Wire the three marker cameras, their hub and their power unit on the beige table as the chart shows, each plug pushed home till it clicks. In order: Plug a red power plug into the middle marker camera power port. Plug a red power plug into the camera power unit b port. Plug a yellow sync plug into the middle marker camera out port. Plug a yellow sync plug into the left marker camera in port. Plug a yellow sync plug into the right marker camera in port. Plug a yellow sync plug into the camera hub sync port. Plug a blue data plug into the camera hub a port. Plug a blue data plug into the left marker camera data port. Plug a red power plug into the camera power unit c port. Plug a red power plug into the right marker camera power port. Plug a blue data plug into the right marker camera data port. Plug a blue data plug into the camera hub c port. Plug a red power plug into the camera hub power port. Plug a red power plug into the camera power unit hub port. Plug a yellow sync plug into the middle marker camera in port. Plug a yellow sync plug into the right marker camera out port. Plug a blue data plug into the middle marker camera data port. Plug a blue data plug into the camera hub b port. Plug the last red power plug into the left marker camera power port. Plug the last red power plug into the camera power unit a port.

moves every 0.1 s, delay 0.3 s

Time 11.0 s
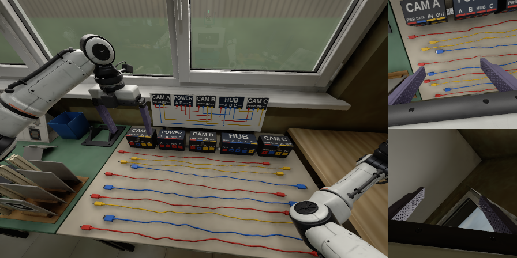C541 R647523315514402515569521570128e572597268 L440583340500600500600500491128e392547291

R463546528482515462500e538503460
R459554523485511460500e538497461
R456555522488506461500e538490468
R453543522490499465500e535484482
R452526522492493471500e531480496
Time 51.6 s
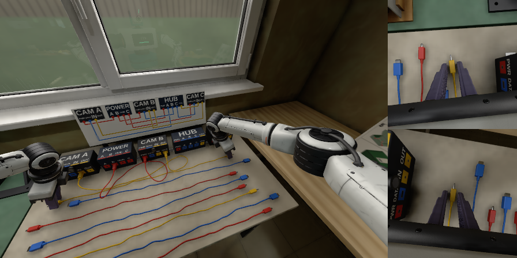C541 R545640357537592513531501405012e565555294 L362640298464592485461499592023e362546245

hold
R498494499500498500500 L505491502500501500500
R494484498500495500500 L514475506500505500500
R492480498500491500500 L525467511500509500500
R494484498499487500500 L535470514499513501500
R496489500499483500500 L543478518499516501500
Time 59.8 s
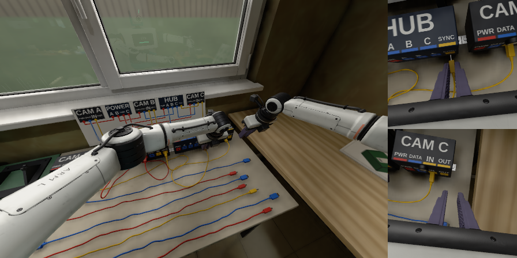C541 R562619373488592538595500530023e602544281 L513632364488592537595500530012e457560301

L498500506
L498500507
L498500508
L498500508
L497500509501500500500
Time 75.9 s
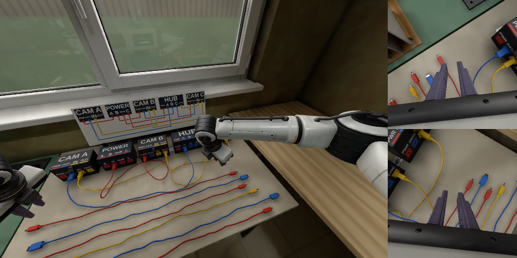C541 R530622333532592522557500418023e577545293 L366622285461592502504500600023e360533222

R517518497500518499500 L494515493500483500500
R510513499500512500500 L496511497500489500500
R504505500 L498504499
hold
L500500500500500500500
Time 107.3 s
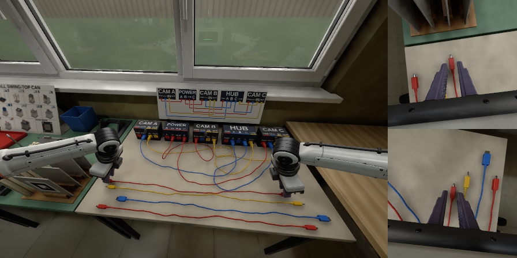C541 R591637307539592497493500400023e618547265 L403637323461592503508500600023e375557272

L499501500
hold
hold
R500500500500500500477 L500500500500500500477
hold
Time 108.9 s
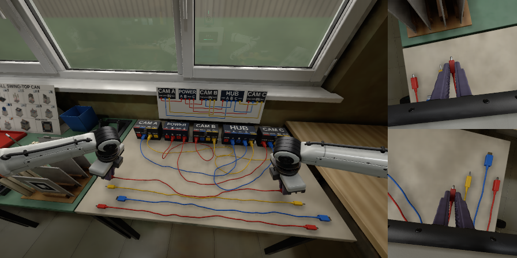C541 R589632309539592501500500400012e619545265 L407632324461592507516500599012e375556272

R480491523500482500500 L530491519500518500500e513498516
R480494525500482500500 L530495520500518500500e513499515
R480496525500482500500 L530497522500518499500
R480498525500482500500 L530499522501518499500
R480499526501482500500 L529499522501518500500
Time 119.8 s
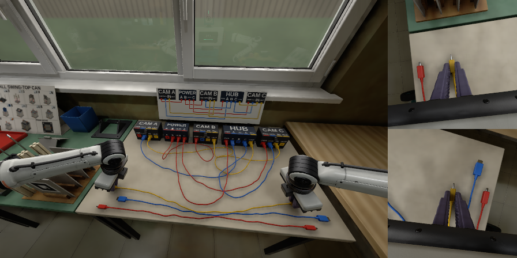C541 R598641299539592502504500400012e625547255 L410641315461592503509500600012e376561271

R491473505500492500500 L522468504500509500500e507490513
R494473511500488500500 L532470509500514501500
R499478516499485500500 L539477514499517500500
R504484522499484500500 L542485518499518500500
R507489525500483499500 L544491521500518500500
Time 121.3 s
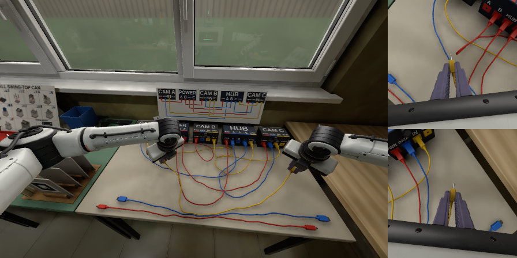C541 R605624329527592528572500430012e627539252 L467624341476592531579501561012e412558299

R512501527501483500500 L544500523501518499500
R513501527501483500500 L544500523500518499500
R512502526500483500500 L544500523500518499500
R511503526500483500500 L543501523501518499500
R511504526501483500500 L542503524501519499500
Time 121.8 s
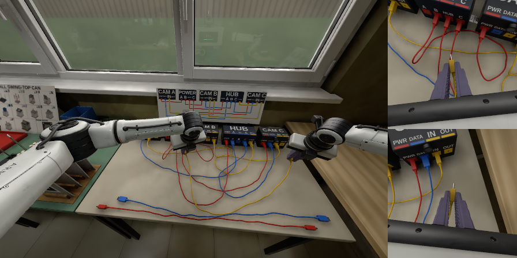C541 R612625344517592535590500457012e626540253 L492625354488592536596501530012e429557304

R511507526501484500500 L540507525501518500500
R510511525500485499500 L535512525501516500500
R507514521500489499500e487508518 L526516521501512499500
R504514515501495499500e489506516 L513518516
R502512509e493506508 L504515509
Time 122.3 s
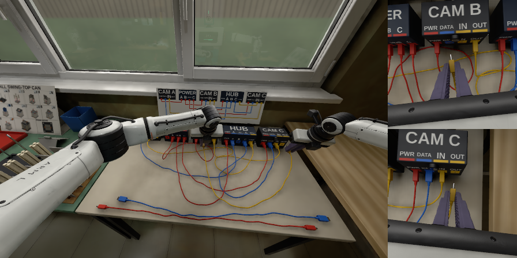C541 R618629358505592538599500487012e622544261 L514628367500592538600501496012e449557303

R501506504 L501508504
hold
hold
hold
hold
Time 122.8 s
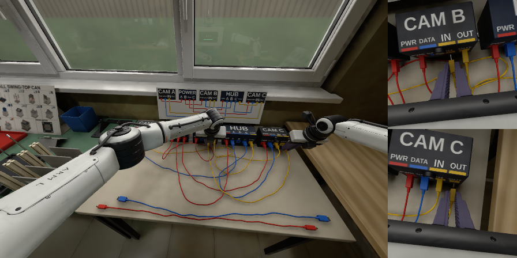C541 R620633363504592539600500491012e618546266 L518633372503592539600500491012e456560301

R500500501 L500500502
R501500503 L500499503
R501500505 L501499504
R500500506 L500500506
R500500506 L500500506
R500499507 L500500507
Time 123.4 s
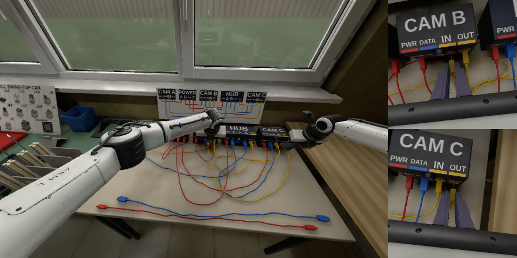C541 R620633364504592539600499491012e618547266 L518633372503592539600500492012e457560301

R500499508 L501500509
R500500508 L501501508
R501500509 L501501507
R501500510 L501501509
R501500511 L501501511
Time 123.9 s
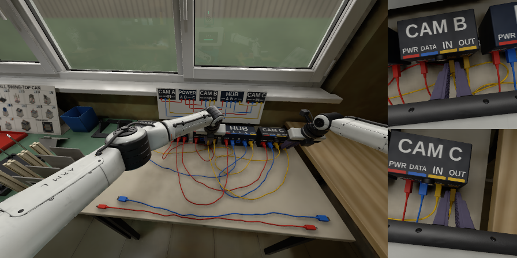C541 R620633366504592538600499491012e615548269 L518633375503592538600500492012e460559300

hold
R500500506502500500500 L501501505
R500500504 L501501502
R500500501 L500501500
R500500499 L500501498
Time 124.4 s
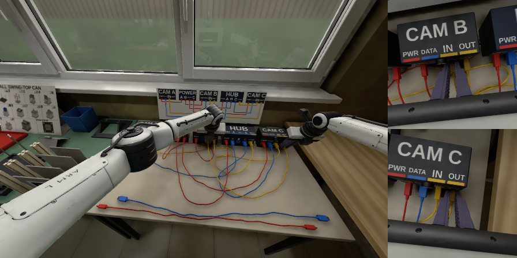C541 R620633368504593537600500491012e613549271 L518633377503593538600500492012e464559299

hold
L500501498
hold
hold
hold
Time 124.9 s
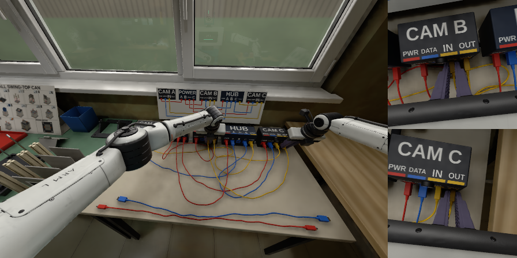C541 R620633367504592539600500491012e615548269 L518633376503592540600500492012e461559300

R500499499500500500515 L500501498499500500514
R500499499500500500511 L500501498499500500511
hold
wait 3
R499499499 L500498499
R499491496 L500489496e492492504
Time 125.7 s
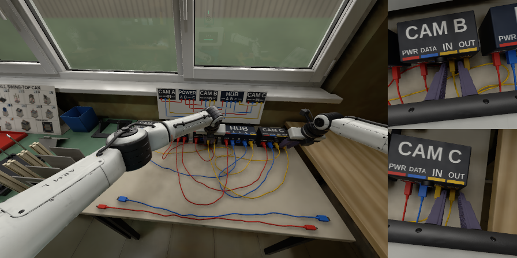C541 R620633367504592539600500491023e615548269 L518633376503592539600500492023e461559300

R499481491500501500500 L497480491500499500500
R499476484500508500500 L489476482500493500500
R498479477499515500500 L480476474500486500500
R496484472499518500500 L471482470499482500500
R496491467500519501500e514487479 L465491468499481500500e467496505
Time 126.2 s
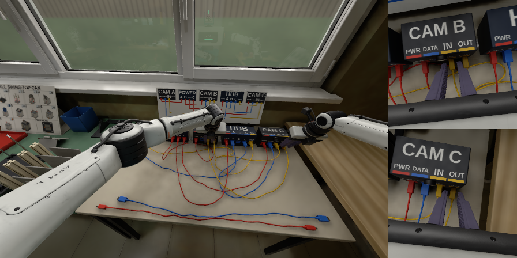C541 R620628364505592539599500489023e619544265 L517628373503592539600500494023e453556302

R496496465500519501500 L462497468499482501500
R495498465499518500500 L461500467499482501500
R494499466499518500500 L461501467499481500500
R495500465500519500500 L460502468499481500500
R495501465500519500500 L461502468499482501500
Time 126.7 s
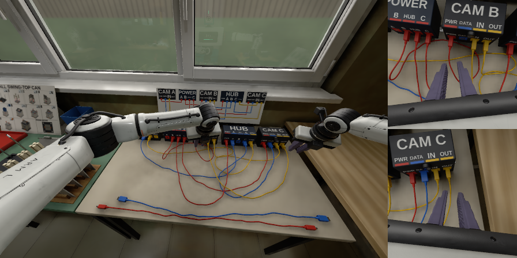C541 R618621349516592536591500459023e625538255 L502621358491592539597500523023e438554305

R495501465499519501500 L461502468499482501500e475502495
R495501466499519501500 L461501469499481500500
R495501466499519500500 L460501468499481500500
R495502465499519500500e503499492 L460502468499481501500e474494493
R495502465500519500500e503498492 L461502468499481501500e475481495
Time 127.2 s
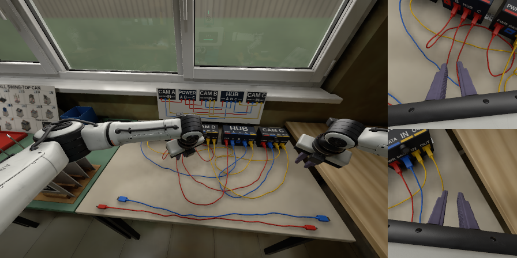C541 R615621330528592528571500430023e629538247 L481621340479592534584499554023e421557302

R495501465500518500500 L461501468499481501500e473486492
R495501465499518500500 L461501468499481500500e471498487
R495503465499519500500 L461502468499482500500e471503484
R496504465499519500500 L461504469499482501500e470504482
R498506466500519500500 L461506470499481501500e471503480
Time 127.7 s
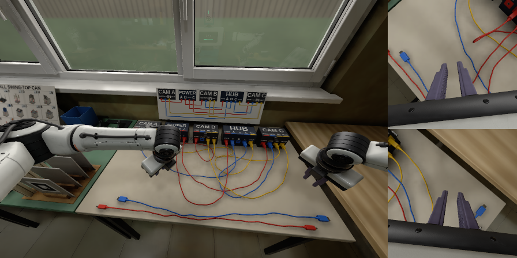C541 R612622310536592517542501409023e631538242 L459622322469592524560499580023e405553298

R499509468500519500500 L462509472499482500500
R502516474499518500500 L467517479499484500500
R505521481499516501500 L474522487499486501500
R505515490500510501500 L485515494499491501500
R502505497500504500500
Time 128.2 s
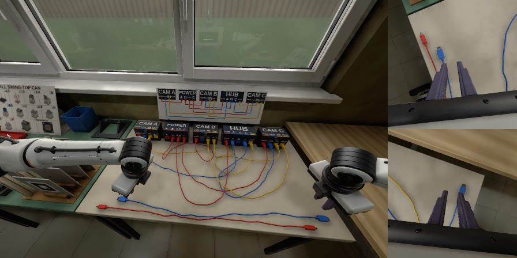C541 R610625292539592503507501400023e633540237 L438624306463592512530499595023e388555287

hold
hold
R504510500 L496510501
R508520500 L491520502
R508520500 L490521502
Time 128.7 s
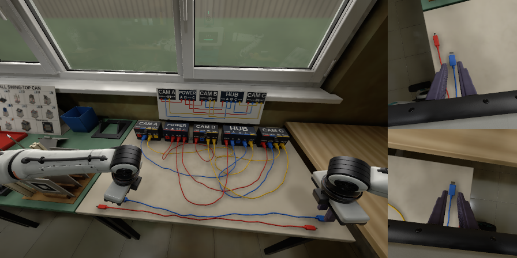C541 R612631286539592496491500400023e633541237 L430630302462592506516500599023e384557282

R506516500 L493516502501500500500
R504512500 L495512500
R503508500 L496508500
R502504500 L498504501
hold
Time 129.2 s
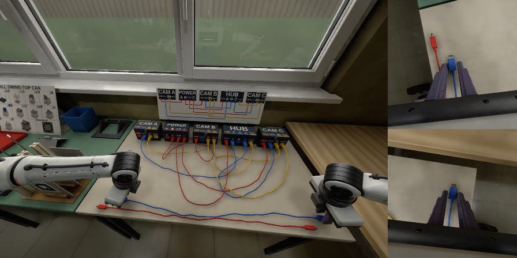C541 R615639286539592496491500400023e632543238 L427639303461592506516500599023e382559279

hold
hold
R500500500500500500477 L500500500500500500477
hold
hold
hold
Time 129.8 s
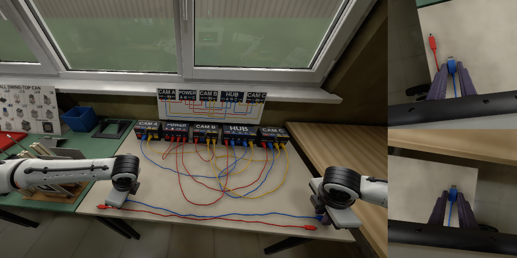C541 R616641286539592496491500400023e632544238 L426641303461592506516500599023e382560279

hold
hold
R496492501500498500500 L505492500500501500500
R489478503500495500500 L512477500500504500500e505490509
R483470508500491500500 L520470504500509500500
R479472516500486500500 L527472511499514500500
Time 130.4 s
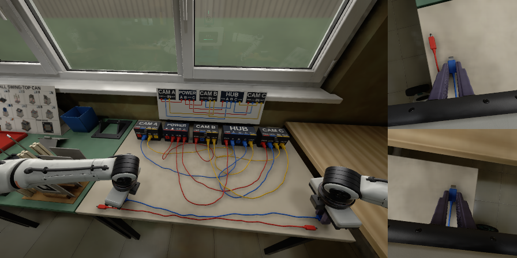C541 R616641286539592496491500400017e632544238 L426641303461592507516500599017e382560279

R477479523499483500500 L532478518499516500500
R477485528499482500500e493492524 L534484524500517500500
R476490531500482500500e491492524 L534491527500517500500
R477494532501482500500e491495523 L534495528500517500500
R478497533500482500500e490498523 L534498529501518500500
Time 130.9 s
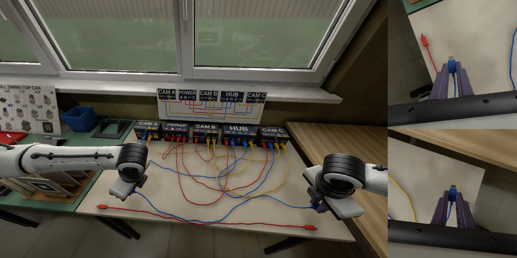C541 R607628293539592504512500401017e632541241 L438627307464592513535500594017e389556287

R478499534500482501500e489498522 L534499530501518499500
R478500534501482501500e488498521 L533500529500517499500
R478500534501481500500e488498520 L533500529500517499500
R479500534500481500500e487499520 L534499530501518499500
R479500534500482501500e488498518 L534500530501518499500
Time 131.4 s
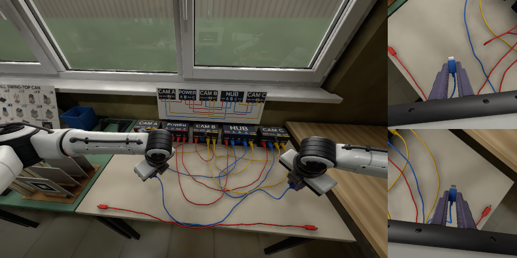C541 R594624311535592517545499411017e626538255 L457624323470592525564501577017e403554297

R478500534501482501500 L533500529501518500500
R478500534501482500500 L533500529501517500500
R478500534501482500500 L533500530500517499500
R478499535501482501500 L534500530500518499500
R479500534500482500500 L534500529501518499500
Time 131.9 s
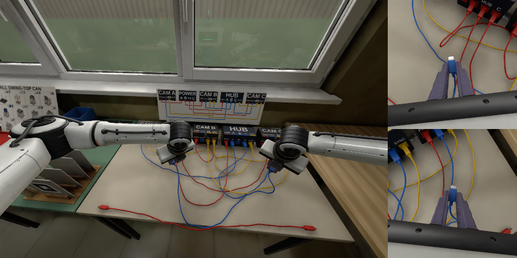C541 R582626330526592528573500432017e618539266 L475626339479592533586501551017e416553302

R479501534500482500500e483498516 L534500530501517499500
R479502534501482500500 L533501531501517499500e524499503
R480503534501482500500 L532503530500518499500
R481506533501483501500 L530507529500517499500
R484512532501484501500 L525514528501514500500
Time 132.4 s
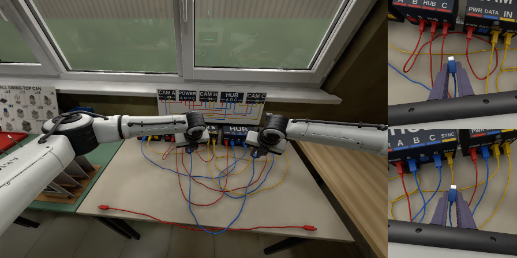C541 R569625351514592536593499464017e608538277 L496625358493592538599501517017e433552305

R489516527500487500500 L518516524501510500500
R494517519 L509517516501505499500
R498513510 L503514508
hold
hold
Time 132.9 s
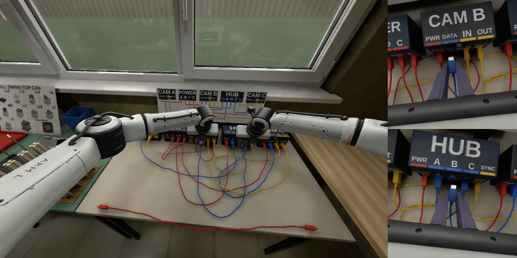C541 R560631367503592538600500491017e598545284 L509631372503592538600501491017e447556303

hold
hold
hold
R500500500
R500500502 L499500502
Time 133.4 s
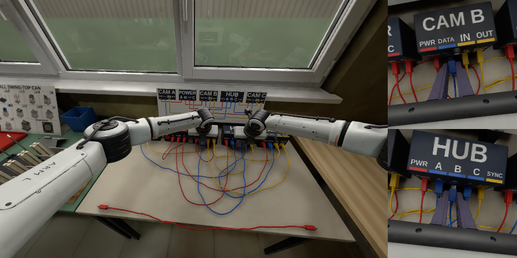C541 R560633369503592538600500491017e597546284 L510633373504592539600500491017e448557303

R500500504 L499500503
R500500505 L500500504
R500500505 L501500505
R500499506 L501500506
R501499507501500500500 L501500506
R501499508 L501500507
R500499510 L501500509
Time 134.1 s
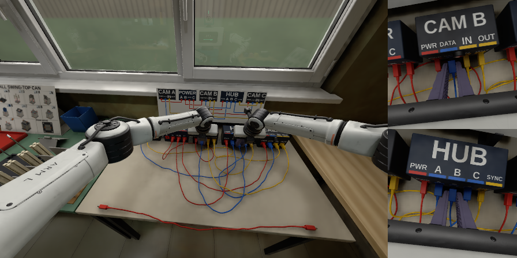C541 R560633371504592538600500491017e595546285 L509633376503592539600500491017e450557303

R500499511 L500501510
R500500511 L500501511
R500500507 L500501507
R500500504 L500501503
R500500502 L500501501
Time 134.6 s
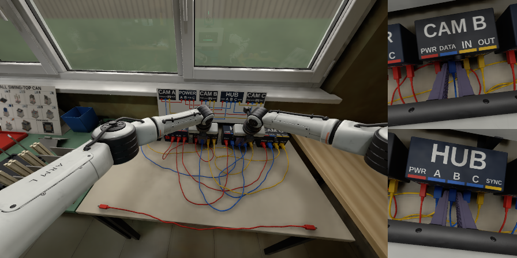C541 R561633373504593537600499491017e593547287 L510633377503593538600500491017e453557303

R500499499 L500500498
R499499499 L499500498
R499499499 L499500498
hold
hold
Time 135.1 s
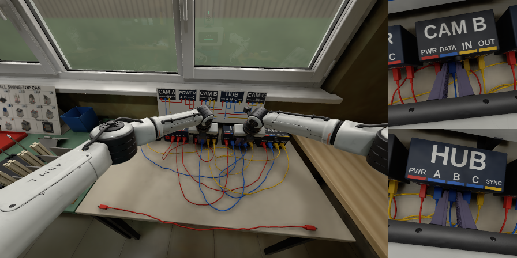C541 R561633372504592538600500491017e595547285 L510633377504592539600500491017e451557302

L500499500500500500500
hold
hold
hold
R499499498500500500515 L500500499500500500514
R499499498500500500506 L500500499500500500506
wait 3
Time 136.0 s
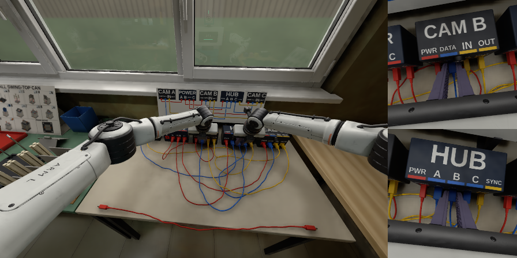C541 R561633372504592539600500491020e595547285 L510633377504592539600500491017e451557302

hold
R501499500 L500498500
R501491497 L499491496
R500482492 L498482490499499501500
R502477482500507500500 L489476481499492501500
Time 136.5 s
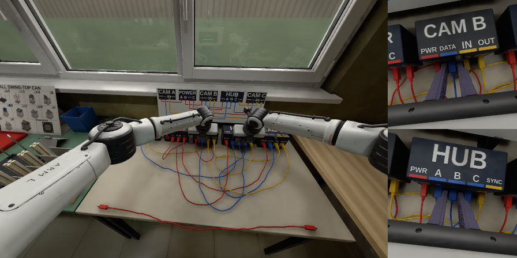C541 R560633372504592539600500491023e595547285 L510633377504592539600500491023e451557303

R505477473500515500500 L479474472500485500500
R509483466499518500500 L468482467500482500500
R513490461499519500500e517488487 L462491465499482500500e461493500
R515496460500519500500e517490487 L459498464499481500500e463496498
R515499459500519500500 L457500464499481500500e465499496
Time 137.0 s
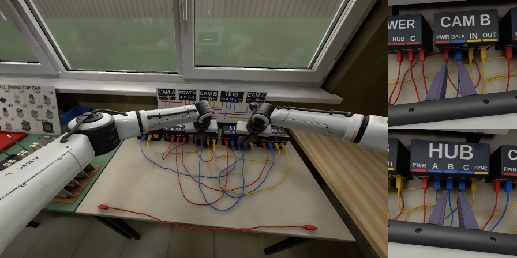C541 R562623363509592539597500477023e601541282 L503622367498592540600500506023e441552305

R515501459499519500500 L457501464499481501500
R515502459499519500500 L457502465499481501500
R516502460499519500500 L457502465499480500500
R516502459499519500500 L457502464499480500500
R515501459499519500500e511498488 L457502464499481501500e472501489
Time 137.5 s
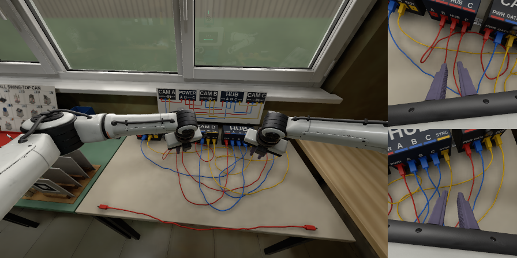C541 R570621341522592533583501444023e610537274 L481621347485592537592499540023e421551303

R515501460499519500500 L457502464499481501500
R515501460499519500500 L457502465499481501500
R515502460499519500500 L458502464499481501500
R515502460499519500500 L458502464499480500500
R515502459499519499500e510501485 L457502464499480500500
